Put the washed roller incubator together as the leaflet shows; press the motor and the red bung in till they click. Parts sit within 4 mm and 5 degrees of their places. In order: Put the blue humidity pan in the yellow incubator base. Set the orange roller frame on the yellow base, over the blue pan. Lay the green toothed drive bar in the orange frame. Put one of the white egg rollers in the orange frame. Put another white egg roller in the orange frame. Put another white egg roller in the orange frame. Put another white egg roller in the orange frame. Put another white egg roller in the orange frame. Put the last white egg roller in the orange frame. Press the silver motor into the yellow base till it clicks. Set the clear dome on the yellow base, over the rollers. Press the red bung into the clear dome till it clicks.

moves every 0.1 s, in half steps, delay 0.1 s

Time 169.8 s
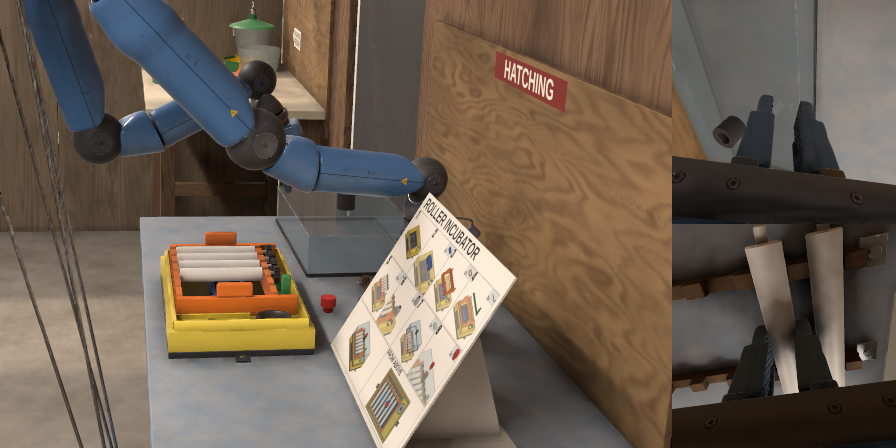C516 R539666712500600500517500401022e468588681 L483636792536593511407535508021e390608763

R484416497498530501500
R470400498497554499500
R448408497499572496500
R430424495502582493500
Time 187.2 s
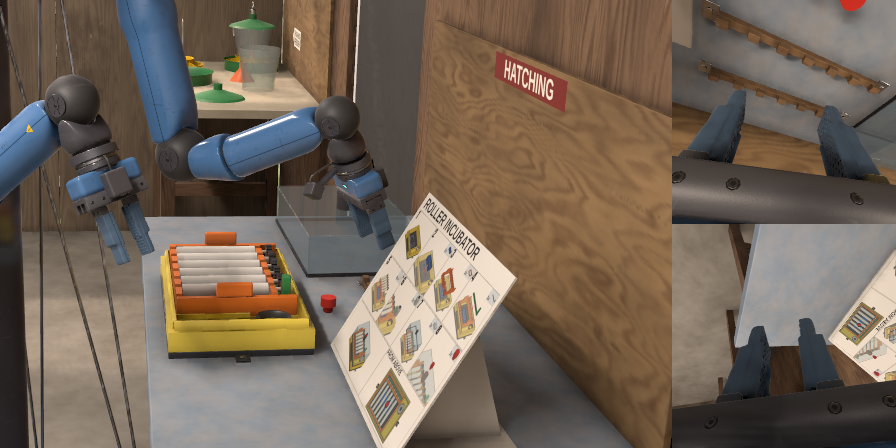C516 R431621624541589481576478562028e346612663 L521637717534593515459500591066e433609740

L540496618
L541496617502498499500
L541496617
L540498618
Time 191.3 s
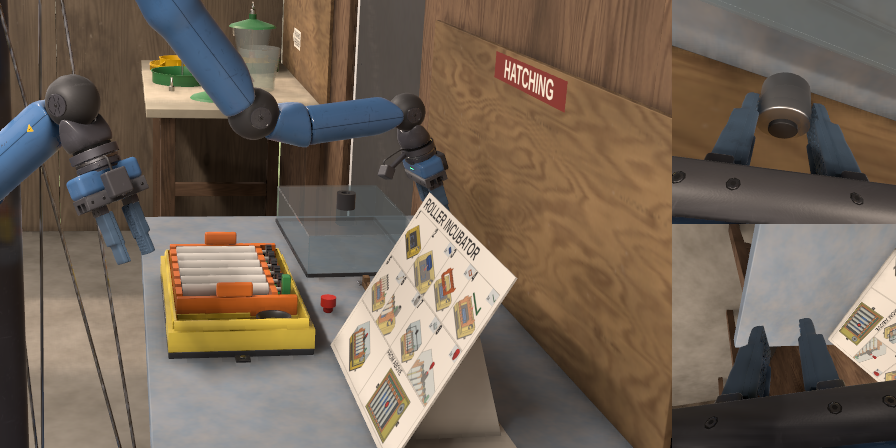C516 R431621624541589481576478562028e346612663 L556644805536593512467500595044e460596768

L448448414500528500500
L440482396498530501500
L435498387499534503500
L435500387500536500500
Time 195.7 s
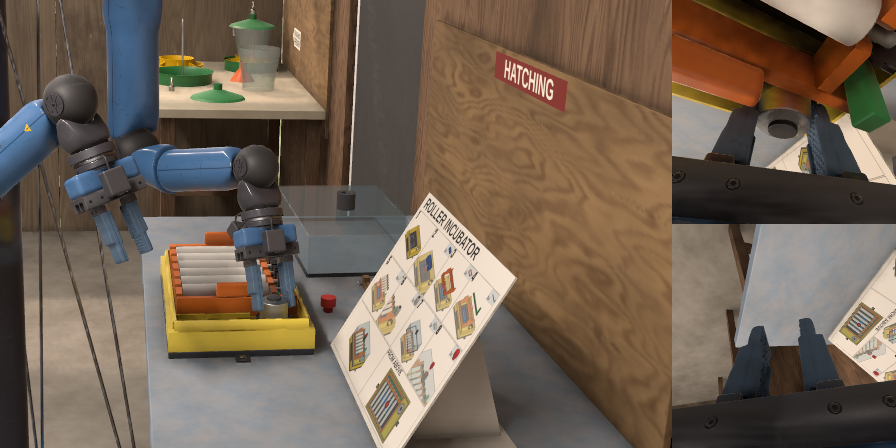C516 R430621625541589481576478562028e346612663 L478658678517592464590500543044e409612752

L498508501
L498500501
hold
hold
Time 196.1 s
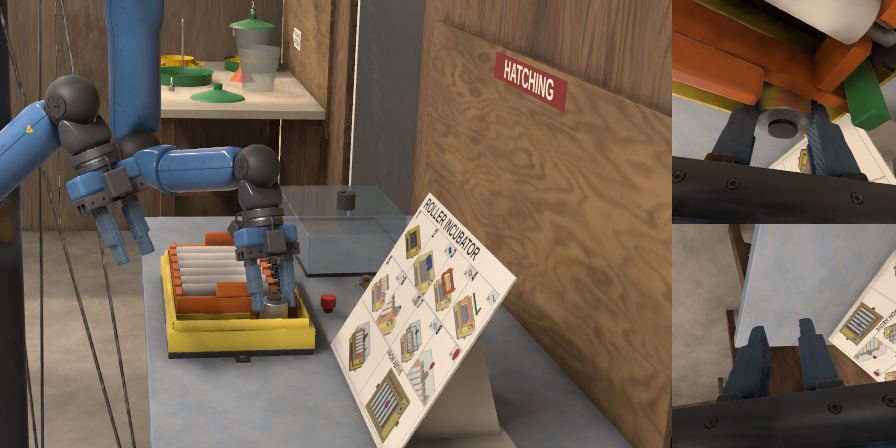C516 R431621624541589481576478562028e346612663 L478658678516593466590500543044e410612752

hold
hold
L498500501501500502510
hold
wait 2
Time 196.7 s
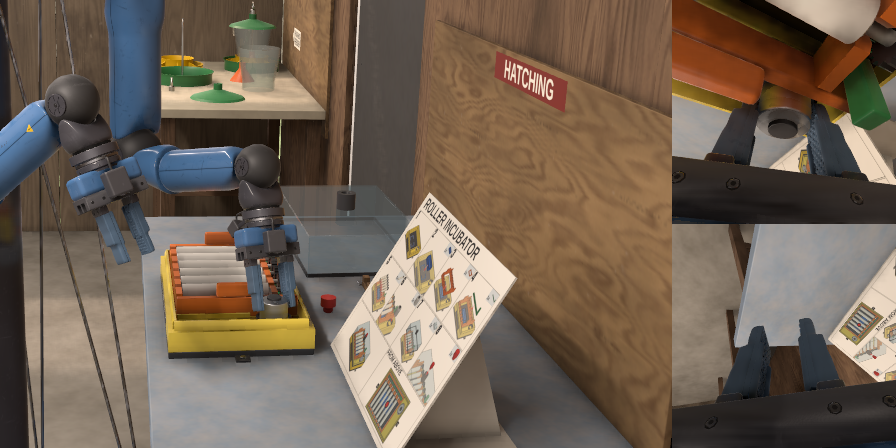C516 R431621624541589481576478562028e346612663 L478658678516593466590500543044e410612752

hold
hold
L502496499
L499488503
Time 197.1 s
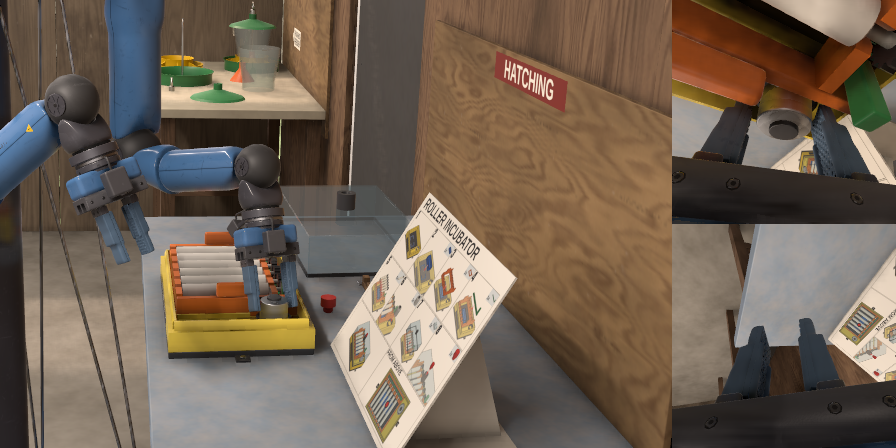C516 R431621624541589481576478562028e346612663 L478658678515593466590501543054e410612751

L496476508
L495454515500496500500
L497432520501488502510
L505422543505462509500
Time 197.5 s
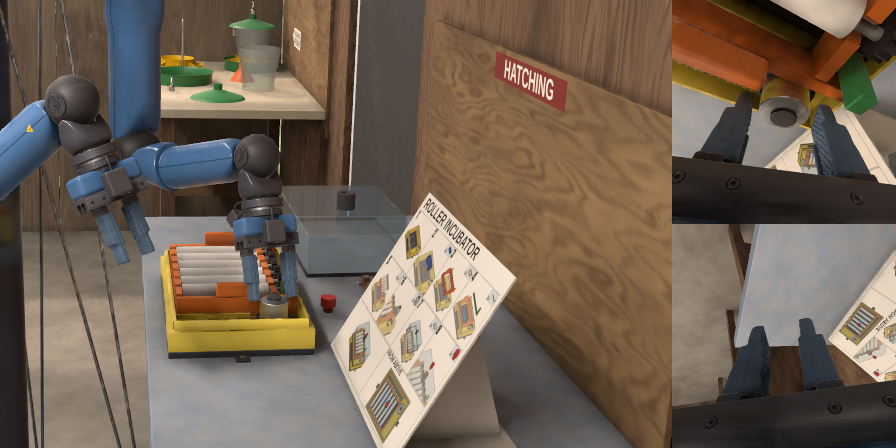C516 R431621624541589481576478562028e346612663 L477650680516593466589501545054e409612752

L516422569507438514500
L526446591509422514500
L529474604510414511500
L528498609509412507500
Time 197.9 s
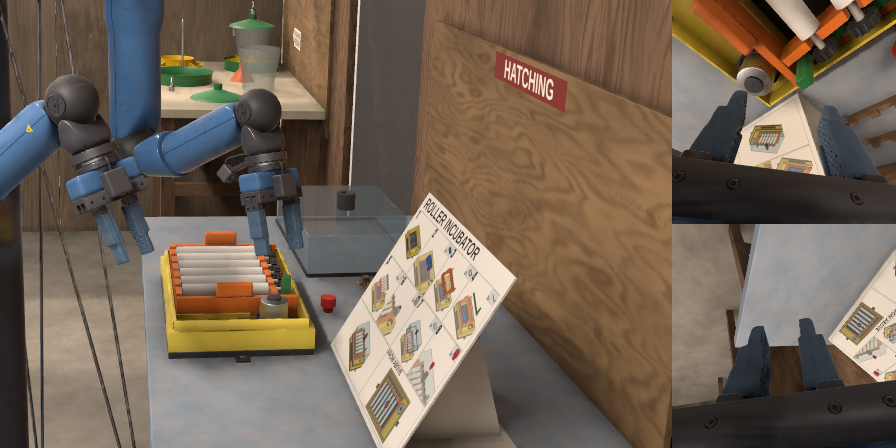C516 R431621624541589481576478562028e346612663 L481636697520596480558504582064e409612751

L529518606508412504500
L525548595506418500500
L520570576506428498500
L512564545503452497500
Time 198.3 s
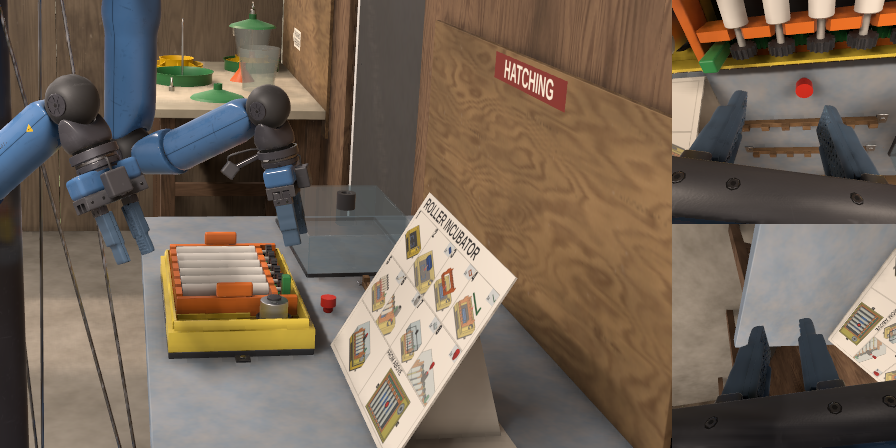C516 R431621624541589481576478562028e346612663 L486643718524597499499501600064e404612753

L505546520501476497500
L500524506501490497500
L498508501
hold
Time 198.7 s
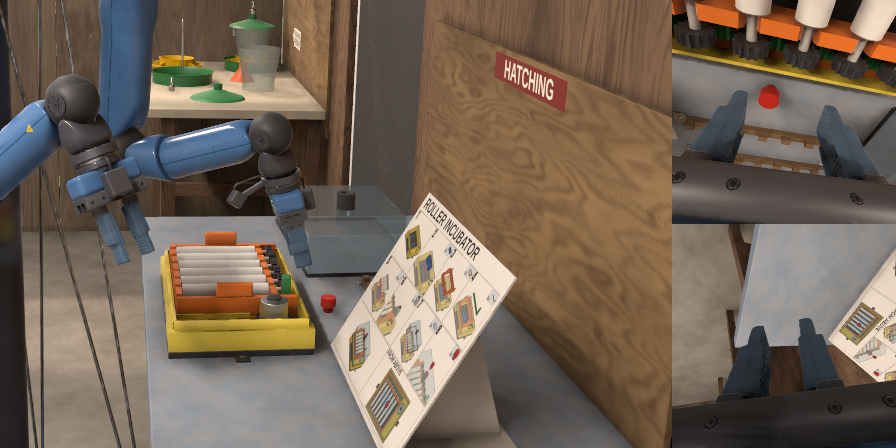C516 R431621624541589481576478562028e346612663 L487651722525597504481500598064e402612754

hold
hold
R500490500e500490500 L500492500e502490499
R500474500e500476500 L500476500e502476499
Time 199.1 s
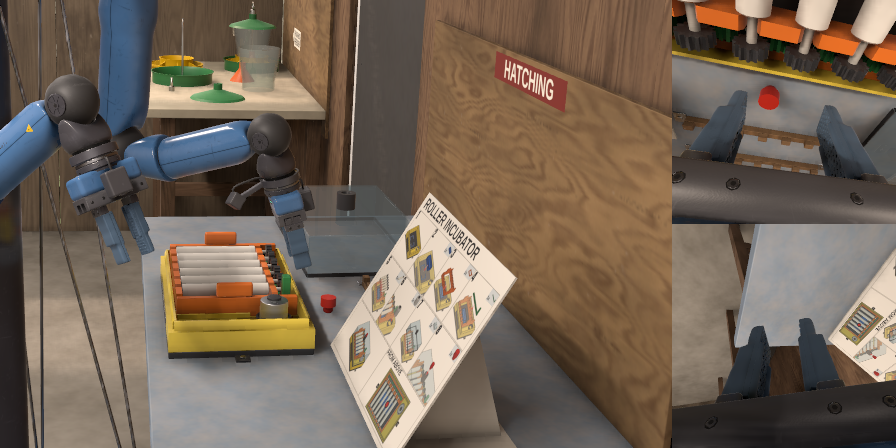C516 R431620624541589481576478562028e346612663 L487651722526597505481500598064e402612754

R500460500e502464499 L500460500e502464499
R498452501e506460498 L500450500e504460499
R498452501e504460499 L500452500e504460499
R500458500e500460500 L500458500e502460499
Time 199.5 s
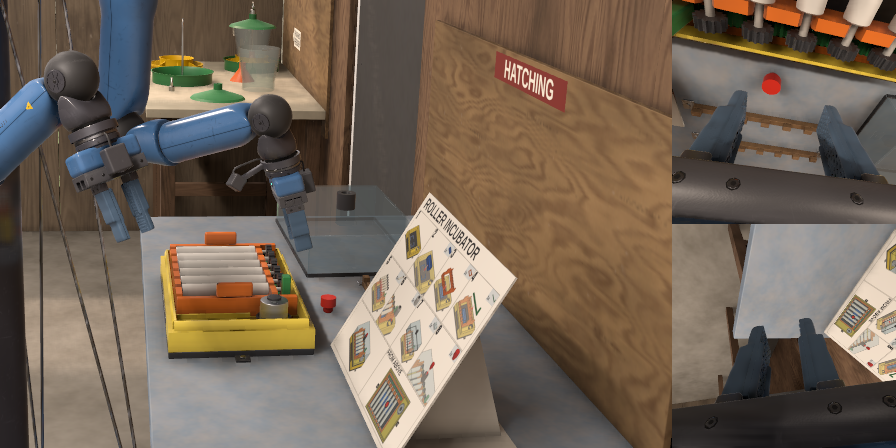C516 R431610624541589481576478562028e347603663 L487640722526597505481500598064e403603754

R502460499e500460500 L500460500e500460500
R500460500e500460500 L500460500e500460500
R500468500e494460502 L500468500e500460500
R500482500e491468503 L500482500e498468501
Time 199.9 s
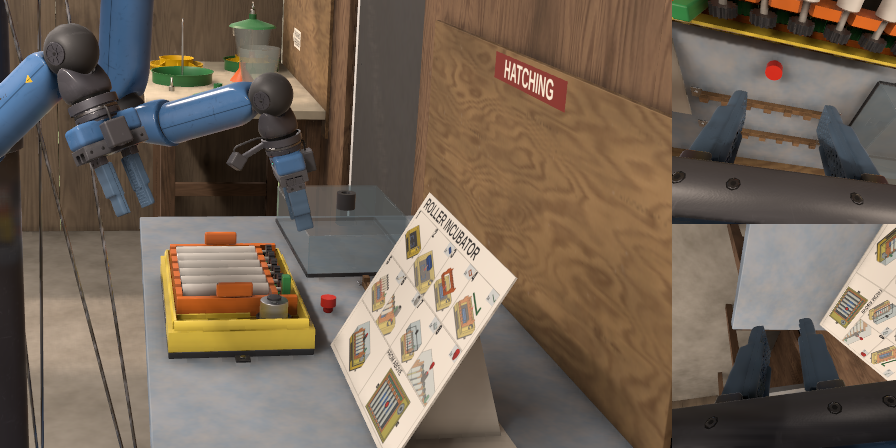C516 R431602624541589481576478562028e347594663 L487632722526597505481500598064e403594754

hold
hold
hold
L500498500
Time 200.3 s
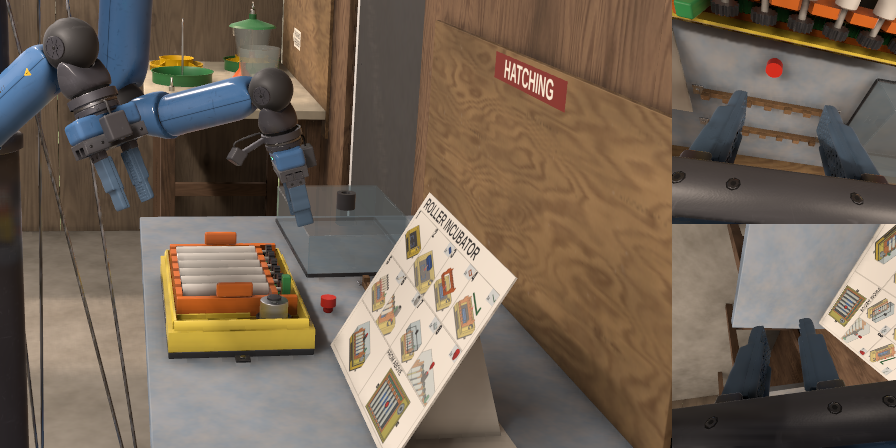C516 R431601624541589481576478562028e346592663 L487631722526597505481500598064e402592754

hold
L502498512
L504500528
L510500558
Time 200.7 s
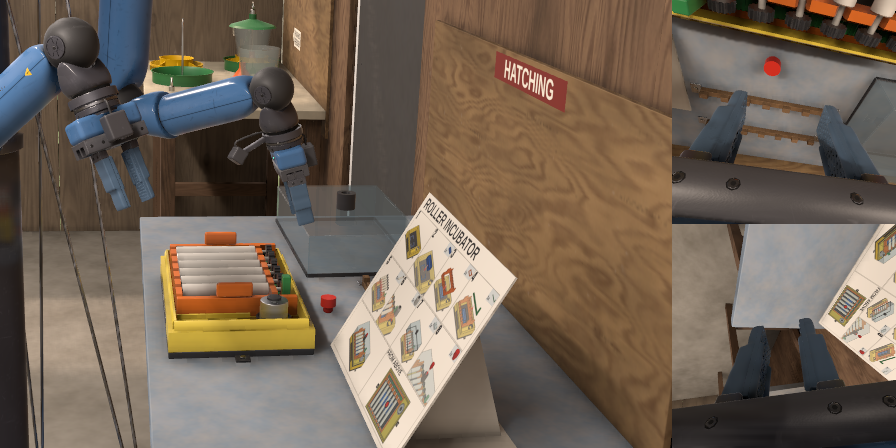C516 R431601624541589481576478562028e346592663 L488631724526597505481500598064e402592754

L517500590
L520502612
L520502622
L521502624503498501500
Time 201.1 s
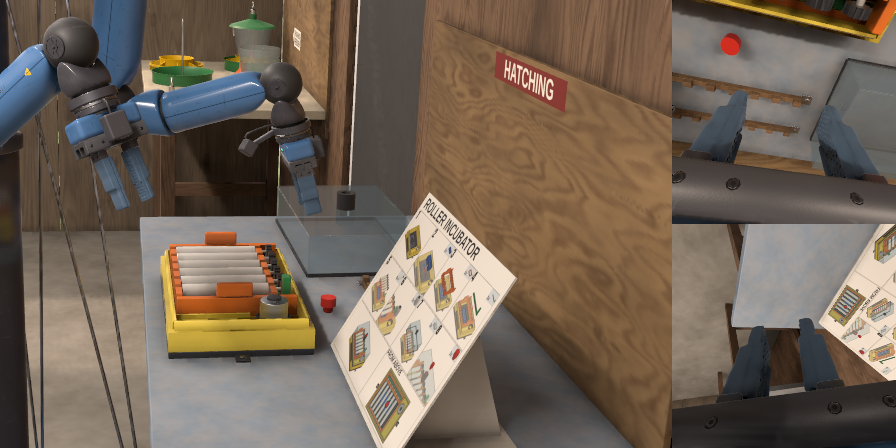C516 R431601624541589481576478562028e346592663 L491632744526597504481501598064e398591752

L523502624
L523502625
L523502625
L525502625
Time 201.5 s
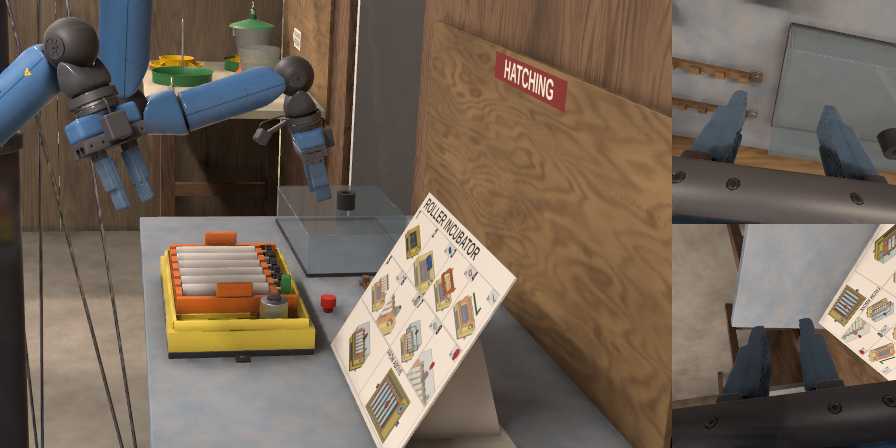C516 R431601624541589481576478562028e346592663 L496632771525597504481501598064e404592748

L523502625
L523502625
L523502625502498499500
L524502623
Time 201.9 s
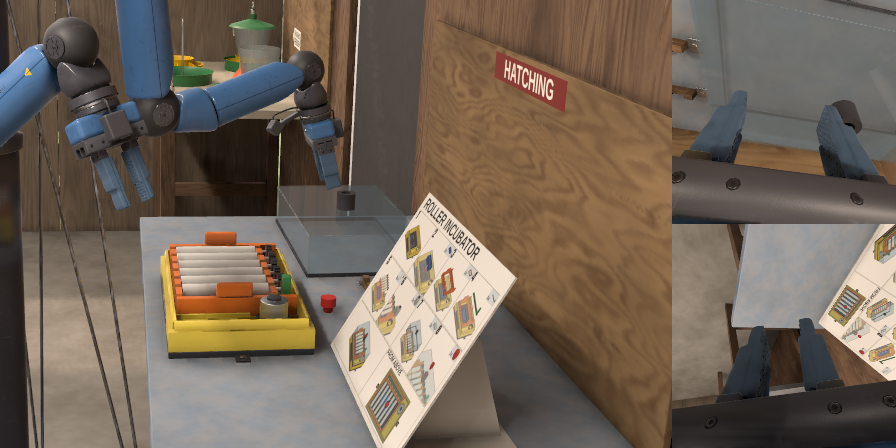C516 R431601624541589481576478562028e346592663 L501633802525597505480500598064e421592756

L522504617
L520514586
L514528540
L510524509
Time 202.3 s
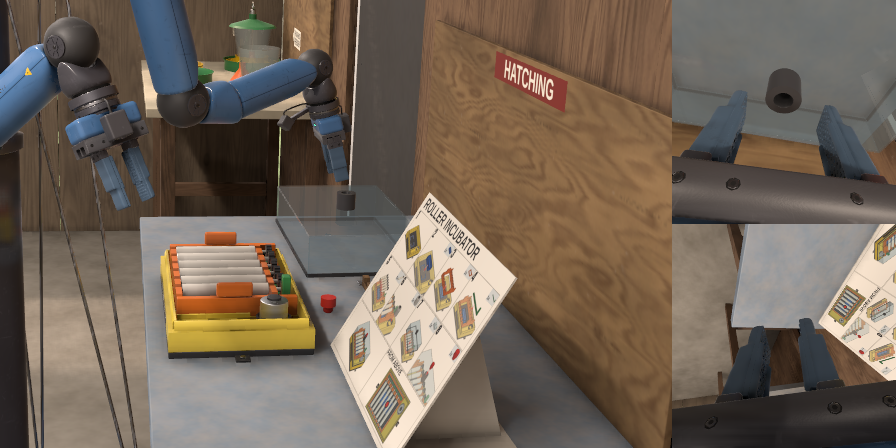C516 R431601625541589481576478562028e346592663 L505637820525597505480500598064e430589765

L504510499
hold
hold
hold
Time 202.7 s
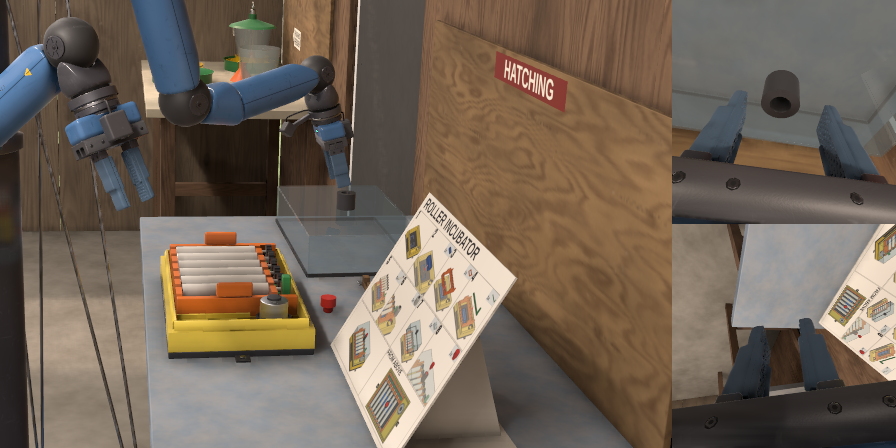C516 R431601624541589481576478562028e346592663 L506638820525597506480500598064e430589765

hold
hold
L503500501
hold
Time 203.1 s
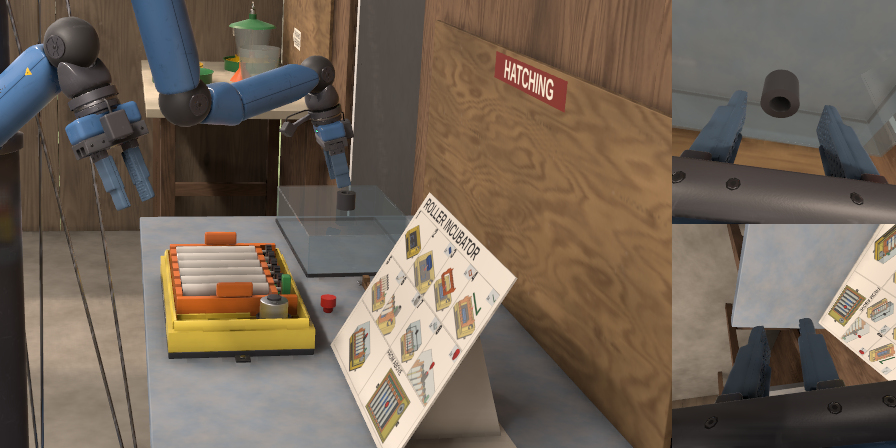C516 R431601624541589481576478562028e346592663 L506639820525597506480500598064e430589765

hold
hold
L502504499
L506512498
L510524499
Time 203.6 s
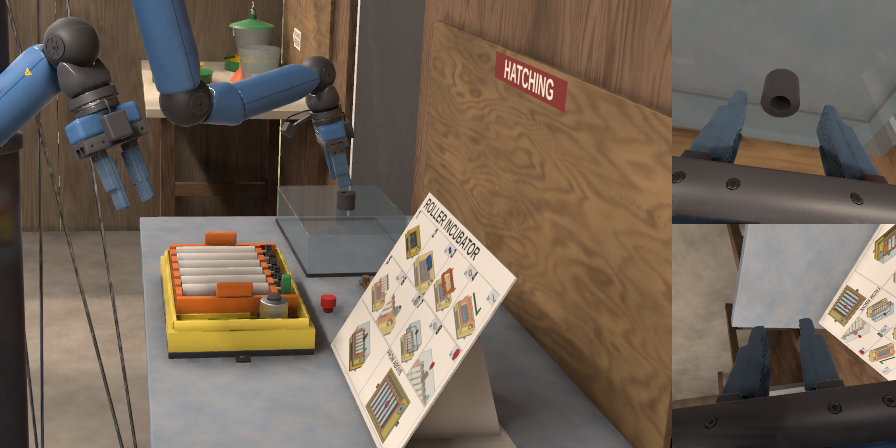C516 R431601624541589481576478562028e346592663 L506639820526597506480500598064e431589765

L513536500498500501500
L513538500
L511536500
L507528502
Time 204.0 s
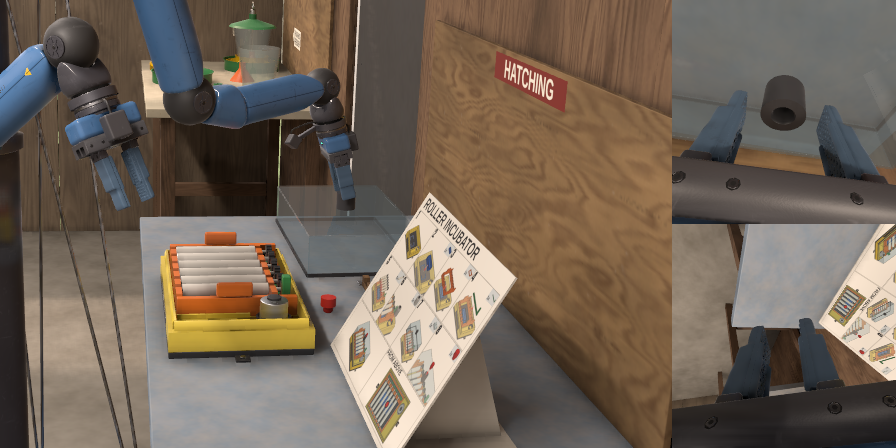C516 R431601624541589481576478562028e346592663 L509646820525597505480500598064e432589766

L503516501500500500460
L500506500500500500460
L500500500502500499460
hold
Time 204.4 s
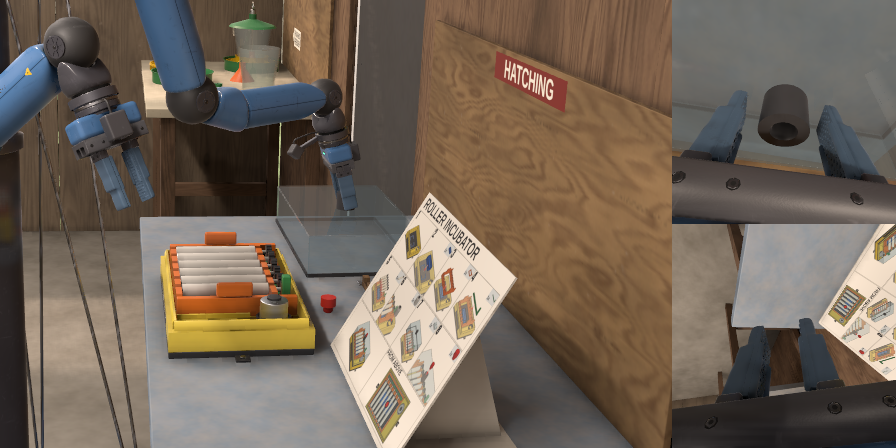C516 R431601624541589481576478562028e346592663 L510650820525597505480500598064e433588767

L500498500500500500460
L500500500500500500460
L500500500500500500490
L500500500500500500490
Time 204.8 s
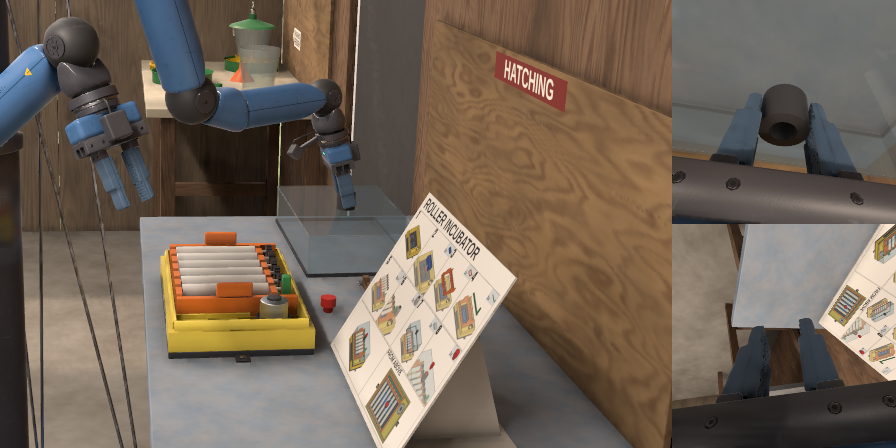C516 R431601624541589481576478562028e346592663 L510650820525597505480500598040e433588767

L500498500500500500490
L500490500
L500478500
L500456500
L499436496
L495408487
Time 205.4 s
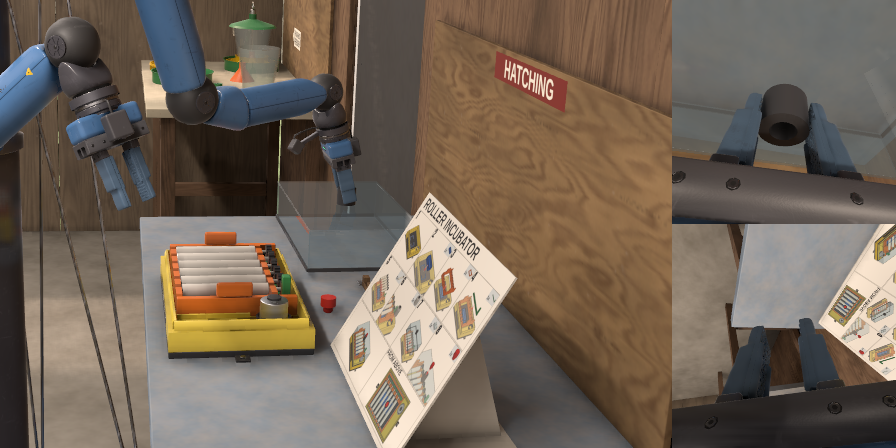C516 R431601624541589481576479562028e346592663 L510646820525597505480500598040e433588767

L494390472
L490394448
L483410423
L479434404
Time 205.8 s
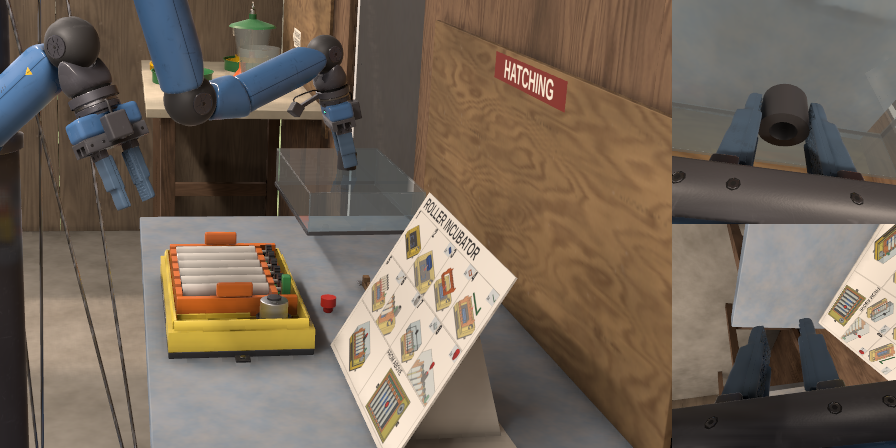C516 R431601624541589481576479562028e346592663 L509625814525597505479500598040e432589764

L476456390
L472476380
L470490379
L465496379498504501500
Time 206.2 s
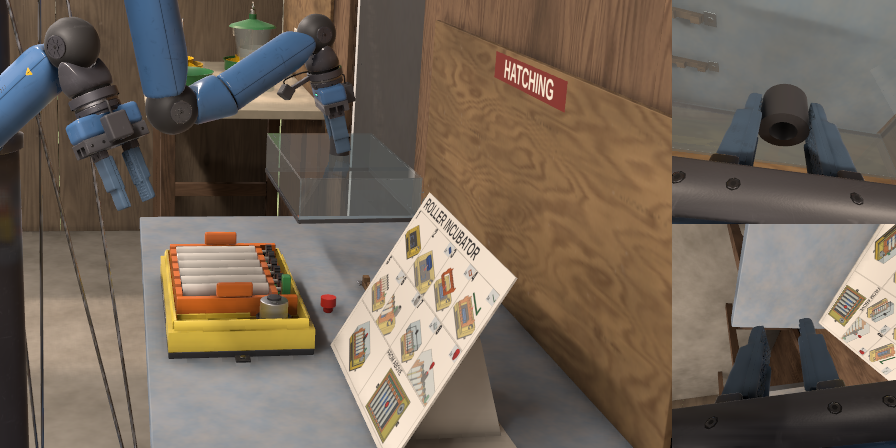C516 R431601624541589481576479562028e346592663 L503615788525597506479499598040e420592753

L460498381
L452498383
L445498386
L438498390
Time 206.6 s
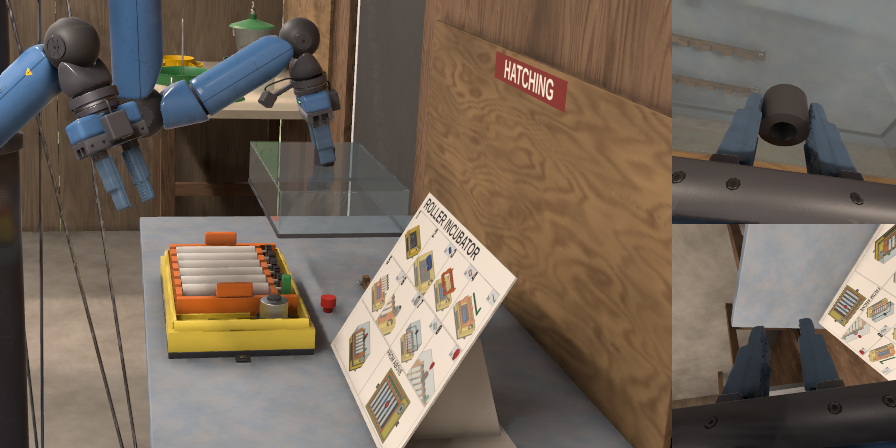C516 R431601624541589481576479562028e346592663 L494615762525597506480499598040e406592749

L433498394
L428498398497504499500
L425498401
L421502403
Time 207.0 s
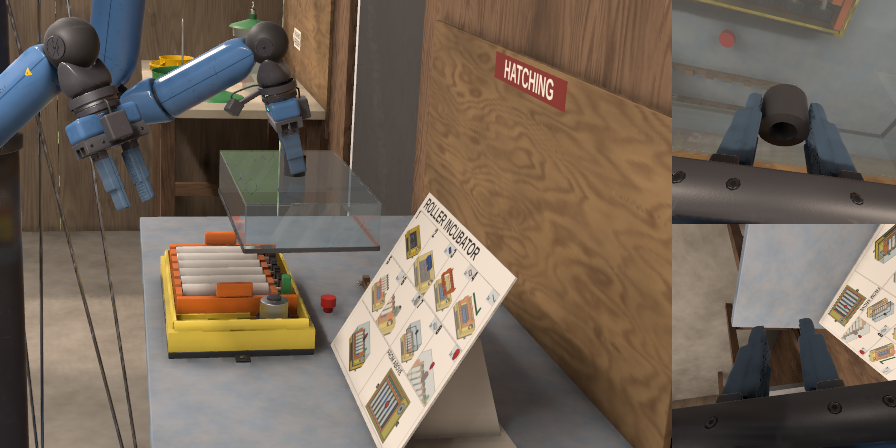C516 R431601624541589481576479562028e346592663 L479615739526597506480499598040e392590756

L419508403
L419520408
L426534418
L451556445499504503500
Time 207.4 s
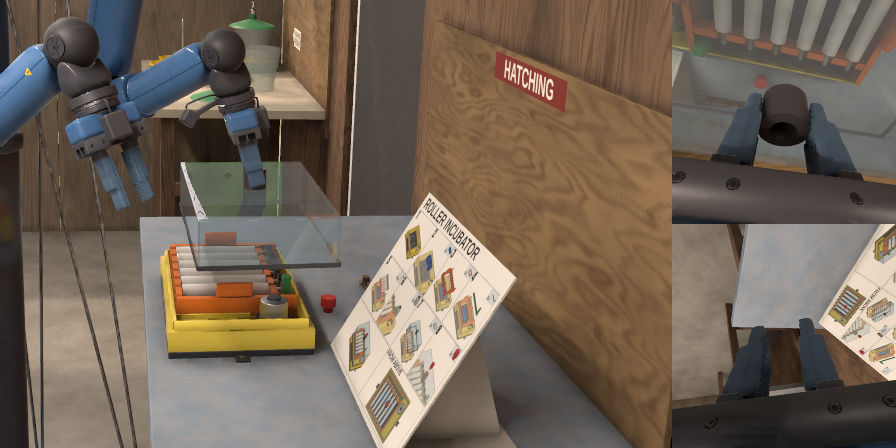C516 R431601624541589481576478562028e346592663 L464617721526596506480500598040e392589766

L479570476
L492560494
L496538499
L498516501
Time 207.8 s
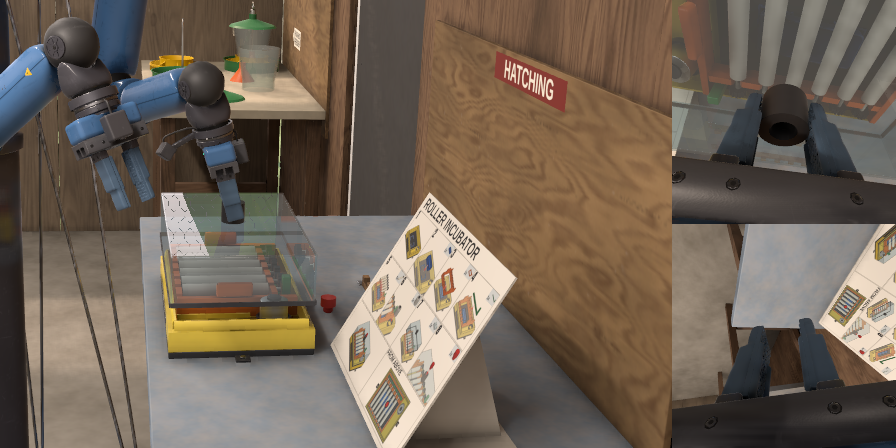C516 R431601624541589481576478562028e346592663 L458630714525597505482500598040e393588772

hold
hold
hold
hold
L498496501
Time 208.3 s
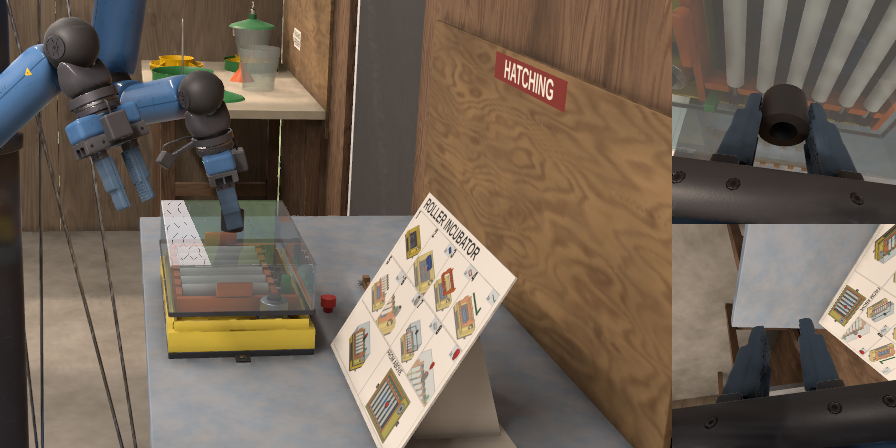C516 R431601624541589481576478562028e346592663 L458633714525597505482500598040e393588772

L497496499
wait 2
L498496501
hold
L500498500
L502504499501502497500
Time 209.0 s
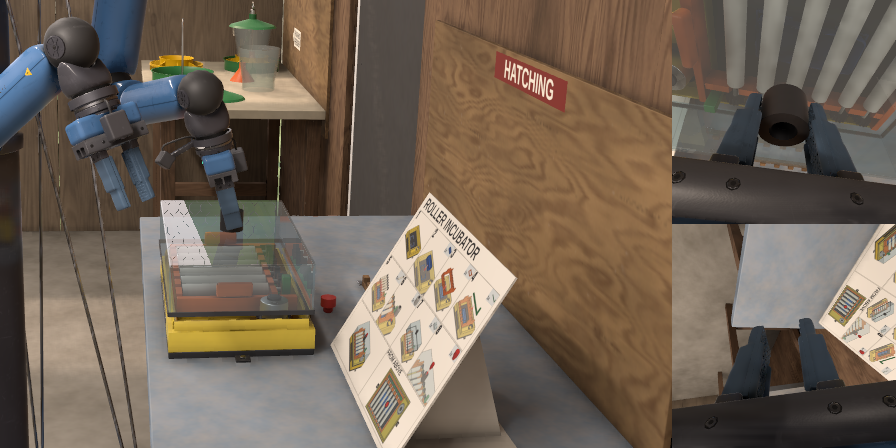C516 R431601624541589481576478562028e346592663 L458633714525597505482500598040e393588772

L502508499
L499512503500500500500
L498514501
L498516501
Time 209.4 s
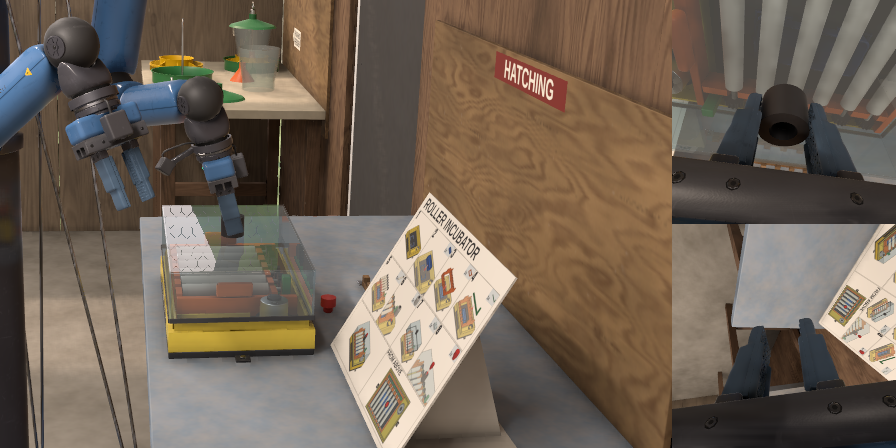C516 R431601624541589481576478562028e346592663 L458636714525597505482500598040e393587773

L498512501
L498508501
L500502500
hold
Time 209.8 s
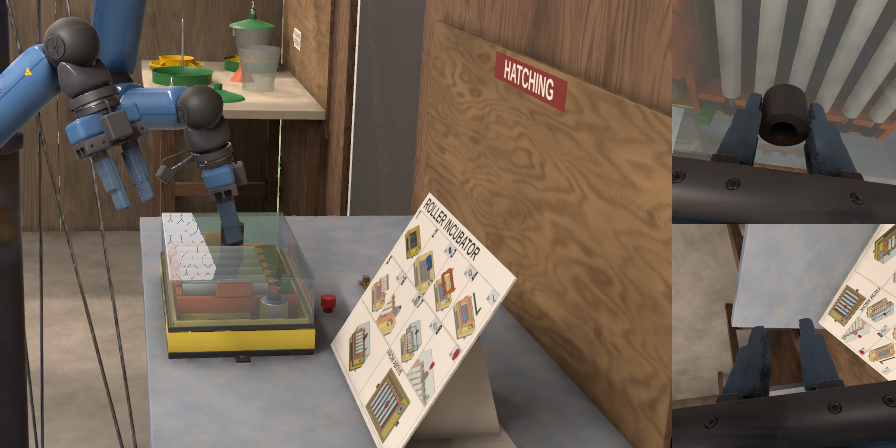C516 R431601624541589481576478562028e346592663 L458639714525597505482500598040e393587773

hold
hold
L500500500500500500520
hold
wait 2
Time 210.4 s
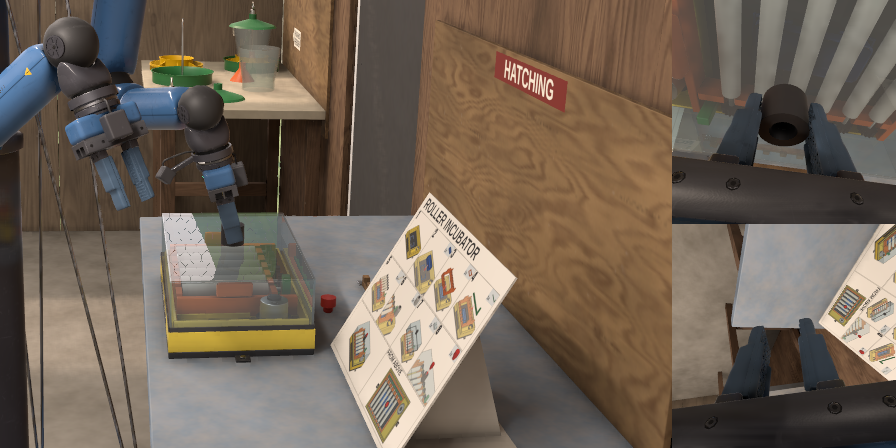C516 R431601624541589481576478562028e346592663 L458639714525597505482500598045e393587773

hold
hold
L498498501
L496488499
L494472500
